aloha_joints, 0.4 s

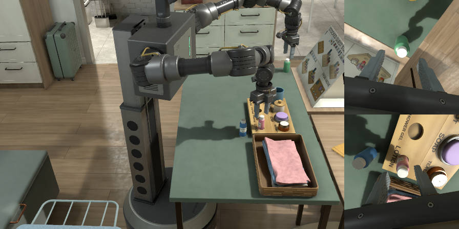R joints 102 -1 -109 91 -71 12 39, 496 -6 107, 0 0 -100, 61 79 0, 46. L joints 110 54 -136 61 -70 24 -48, 530 619 113, 0 0 -100, -57 82 0, 61. Torso joints 727. Base. Camera 696 -1444 1081, -34 76 -56, 93 37 -6
[1.924, 0.940, -2.370, 1.072, -1.214, 0.417, -0.838, 0.55, 1.782, -0.012, -1.906, 1.595, -1.232, 0.204, 0.689, 0.42, 0.727, 0.000, 0.000, 0.000]

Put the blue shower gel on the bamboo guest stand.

[1.925, 0.940, -2.370, 1.074, -1.215, 0.416, -0.837, 0.55, 1.826, 0.056, -1.890, 1.807, -1.220, 0.179, 0.824, 0.45, 0.727, 0.000, 0.000, 0.000]
